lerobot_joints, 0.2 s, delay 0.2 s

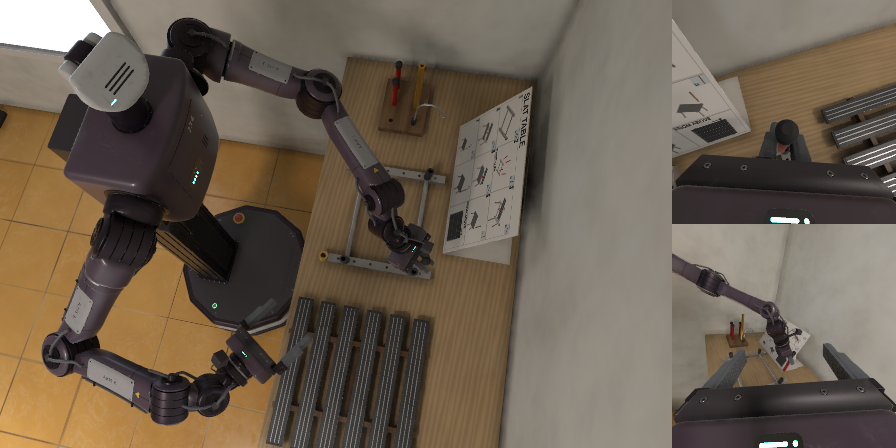R joints -40 45 52 122 -55 43 -150, 403 -303 422, 56 82 -7, 80 -52 30, 110. L joints 68 4 -83 54 -45 -35 -84, 676 -61 173, 55 -15 -82, -38 -92 -9, 15. Torso joints 880. Base. Camera 605 -428 1541, -13 30 -95, 98 21 -6
{"right_j1.pos": -40.0, "right_j2.pos": 44.9, "right_j3.pos": 51.7, "right_j4.pos": 121.8, "right_j5.pos": -54.5, "right_j6.pos": 42.5, "right_j7.pos": -150.1, "right_grip.pos": 100, "left_j1.pos": 68.1, "left_j2.pos": 3.6, "left_j3.pos": -82.9, "left_j4.pos": 54.0, "left_j5.pos": -44.5, "left_j6.pos": -35.2, "left_j7.pos": -84.0, "left_grip.pos": 14, "t1.pos": 880.4, "forward.pos": 0.0, "left.pos": 0.0, "turn_left.pos": 0.0}

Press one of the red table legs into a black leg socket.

{"right_j1.pos": -40.0, "right_j2.pos": 44.9, "right_j3.pos": 51.7, "right_j4.pos": 122.0, "right_j5.pos": -54.5, "right_j6.pos": 42.4, "right_j7.pos": -150.1, "right_grip.pos": 100, "left_j1.pos": 68.3, "left_j2.pos": -0.6, "left_j3.pos": -83.8, "left_j4.pos": 47.1, "left_j5.pos": -43.6, "left_j6.pos": -31.2, "left_j7.pos": -88.0, "left_grip.pos": 0, "t1.pos": 880.4, "forward.pos": 0.0, "left.pos": -0.1, "turn_left.pos": 0.0}
